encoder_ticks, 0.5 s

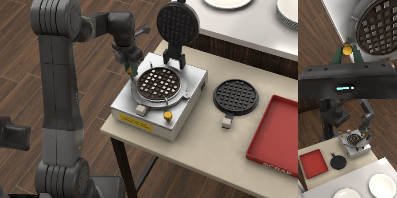R joints 8 40 86 0 54 -145, 550 -130 888, 0 0 -100, -68 -74 0, 29. Torso joints 423. Base. Camera -493 -367 2047, 61 11 -78, 6 -99 -9
2134,2507,3024,2048,2661,400,29,423,0,0,2048

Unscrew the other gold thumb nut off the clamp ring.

2135,2508,3022,2048,2662,149,42,423,0,0,2048
